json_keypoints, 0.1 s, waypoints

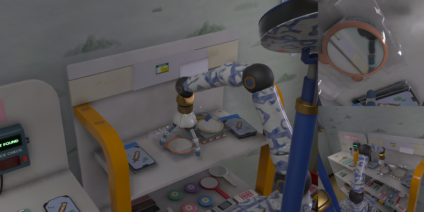R 525 88 46, 1 -1 -100, -47 88 -1, 142, tips 0 -92 141, 79 46 141, -80 46 141. Base. Camera -607 900 950, 75 -46 -47, -53 -85 -2
{"arm": {"points": [524.3, 88.7, 165.8, 563.1, 16.0, 46.7, 487.3, 159.2, 44.9], "thumb": [0.0, -92.0, 140.5], "index": [79.3, 46.0, 140.6], "middle": [-79.8, 46.0, 140.7]}, "base": [0.0, 0.0, 0.000]}

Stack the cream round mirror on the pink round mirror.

{"arm": {"points": [527.7, 74.9, 185.8, 566.3, 2.2, 66.7, 490.4, 145.4, 64.9], "thumb": [0.0, -91.9, 140.6], "index": [79.5, 46.3, 140.5], "middle": [-79.9, 45.8, 140.9]}, "base": [-0.1, -0.1, 0.000]}
